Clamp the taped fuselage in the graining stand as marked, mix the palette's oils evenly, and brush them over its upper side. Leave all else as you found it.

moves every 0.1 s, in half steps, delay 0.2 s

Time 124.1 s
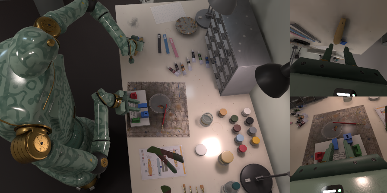C564 R501825399579561509512500401031e456799320 L497830502524567570405500532035e436761507

L500498498
hold
hold
hold
R508508500 L506508502
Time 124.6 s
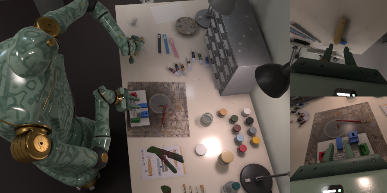C564 R501827402578561509512500401031e456798325 L497830502524567570405500532035e437761507

R516514502 L512518506500500500497
R520518502 L512524504
R520522504 L508524502
R518518504 L504522502
R516514502 L500520500
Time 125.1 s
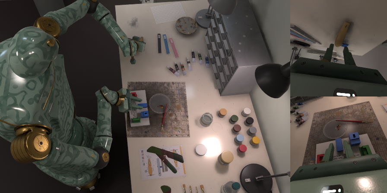C564 R505831402578561509512500401031e458797325 L500834503523567570405500531032e438763505

hold
R502502500 L498502500
hold
R498498500502500500469 L500500500500500500496
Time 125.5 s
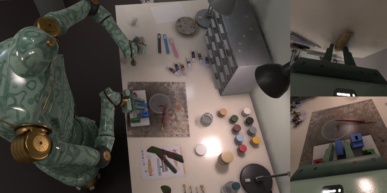C564 R508833403578561509512500401031e459796326 L500838503523567570405500532032e439764504

hold
hold
R500500500
hold
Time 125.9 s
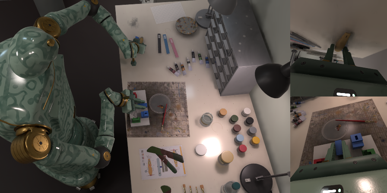C564 R508833403578561510512501401021e459796326 L500838503524567570405500532028e439764504

hold
L498498500500500500497
hold
L500500500500500500497
L500500500
hold
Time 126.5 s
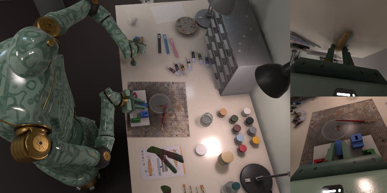C564 R508833403578561510512501401021e459796326 L500838503524567570405500532024e439764504

hold
hold
L500500500500500500496
L500500500500500500509
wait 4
R500486500 L500480500
R500470500 L498460498500498498500
R500458498 L496446490496490496500
R500454492 L494444480492480494500
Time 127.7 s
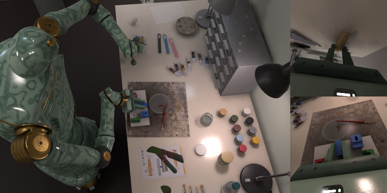C564 R508831403578561510512501401021e459796326 L500835503524567570405500532024e439763505

R501458474 L491458468486466492500
R503468456 L487478456482454488500
R505480442 L485488446478446487500e534496481
R506488436 L485488442476444485500
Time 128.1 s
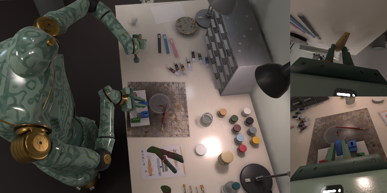C564 R508822399578561510512501401021e459796323 L498825498514572568401507513024e439760506

R508494434e504490438 L485486442476444485500
R508498434e502486438 L485488442476442485500
R510502436e498484438 L487488440476442485500
R512504434e497482438 L487488438476442485500
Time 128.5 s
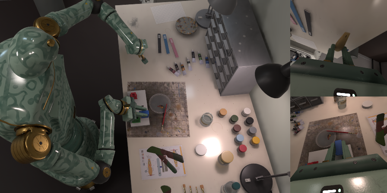C564 R509820385579561510512501401021e460795310 L495823485497582557406517469024e445759503

R512506436e497480438 L487488440476444485500
R514508438e495478442 L489486438474444485500
R513506450e495482454 L491486438474444485500
R507504462e495486466 L491486438474442485500
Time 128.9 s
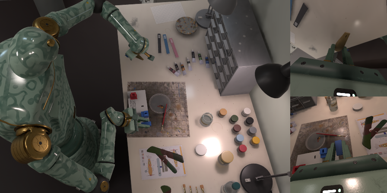C564 R512821371579561510512501401021e459791296 L492820472487592537431518430024e448756501

R504502480498502500500e498492484 L491488440476442487500
L493488440476442489500
L494490438476442493500
L496492434478442499500
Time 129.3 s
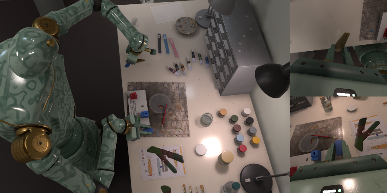C564 R514822364579561509511500401021e458788288 L490817459486598513469508405024e447754502

L498498432478444509500
L500502432478442515500
L500504434478442519500
L500502434478444519500
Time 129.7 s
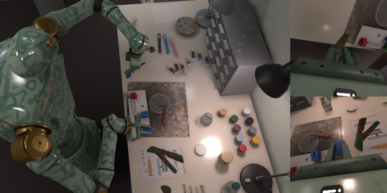C564 R514822364578561509511500401021e458788289 L490816444483598490513492401024e448755502

L502502432478444519500
L504502432478446519500
L506502434480444518500
L506502434478444519500
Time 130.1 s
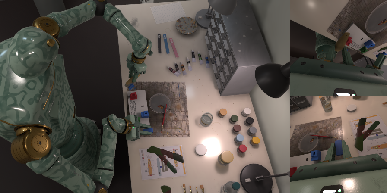C564 R514822364578561509511500401021e458788289 L491817429478592467555483418024e451757498

L506502434478444519500
L506502434478444519500
L508502434478444519500
L508502436478444519500
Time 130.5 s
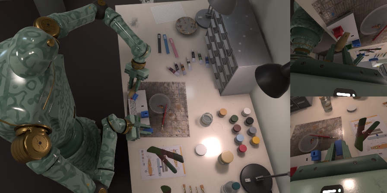C564 R514822365578561509511500401021e458788289 L492818415484582445586484452024e451762497

L509502440480446518500
L509502444482450516500
L507510456484460512500
L505520468488470508500
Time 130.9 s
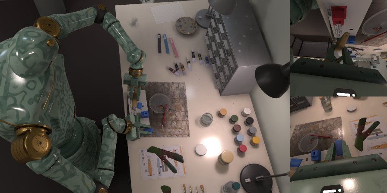C564 R514822364578561509511500401021e458788289 L494818401499572430600494492024e450767495

L502530482494484504500
L500534494
L500522500
L498508502
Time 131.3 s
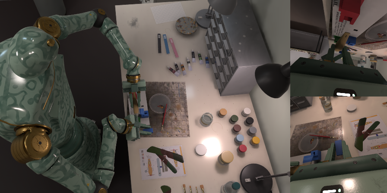C564 R514822364578561509511500401021e458788289 L495823395508567426599501511024e448772493

hold
hold
hold
L496506500502498500500
L494514500504498500500
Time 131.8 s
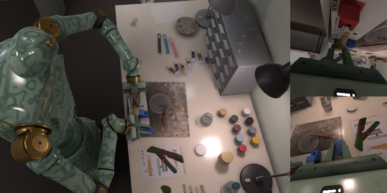C564 R514822364578561509511500401021e458788289 L495825395508567426599500511024e448774492

L496512500
L498504500502500500500
hold
hold
